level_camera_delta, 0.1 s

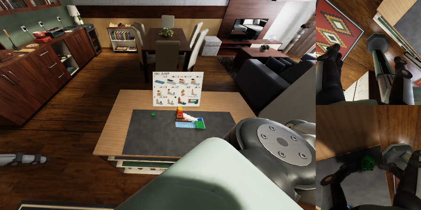R 573 701 226, -2 100 2, -23 2 -97, 40, tips 0 -29 129, 23 101 131, 0 29 130, -23 101 131. L -373 306 38, 0 100 0, 84 0 54, 126, tips 0 76 145, 23 -74 147, 0 -74 147, -23 -74 147. Base. Head -33 48. Camera 724, 0 74 67, 100 0 0

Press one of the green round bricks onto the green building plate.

R501504501500500500481t500511500i500502498m500489500r500502498 L500500500 B500500500 E500500
